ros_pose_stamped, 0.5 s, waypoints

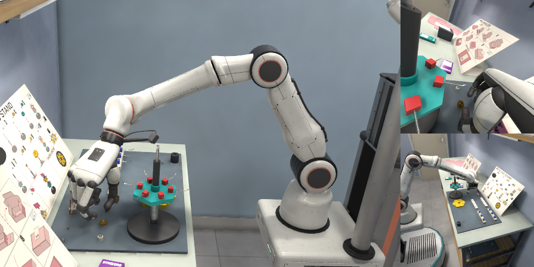R 677 130 39, -4 10 -99, 55 83 6, 18, tips 24 39 155, 24 94 157, 9 62 105, -14 57 93, -30 56 84. Base. Camera 543 1111 721, -11 -91 -40, -99 8 9
pose: {position: {x: 0.6769, y: 0.1297, z: 0.0395}, orientation: {x: -0.288, y: -0.956, z: -0.040, w: 0.033}}
gripper: {position: 0.0176}
thumb: {thumb_x: 0.0239, thumb_y: 0.0390, thumb_z: 0.1546}
index: {index_x: 0.0242, index_y: 0.0942, index_z: 0.1565}
middle: {middle_x: 0.0090, middle_y: 0.0615, middle_z: 0.1053}
ring: {ring_x: -0.0140, ring_y: 0.0570, ring_z: 0.0934}
little: {little_x: -0.0304, little_y: 0.0556, little_z: 0.0845}
base: {forward: 0.0000, left: 0.0000, turn_left: 0.000}

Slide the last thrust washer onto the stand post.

pose: {position: {x: 0.6681, y: 0.1359, z: 0.0147}, orientation: {x: -0.257, y: -0.965, z: -0.042, w: 0.036}}
gripper: {position: 0.0178}
thumb: {thumb_x: 0.0240, thumb_y: 0.0384, thumb_z: 0.1548}
index: {index_x: 0.0240, index_y: 0.0942, index_z: 0.1566}
middle: {middle_x: 0.0089, middle_y: 0.0617, middle_z: 0.1058}
ring: {ring_x: -0.0144, ring_y: 0.0570, ring_z: 0.0928}
little: {little_x: -0.0299, little_y: 0.0559, little_z: 0.0843}
base: {forward: 0.0000, left: 0.0001, turn_left: 0.000}
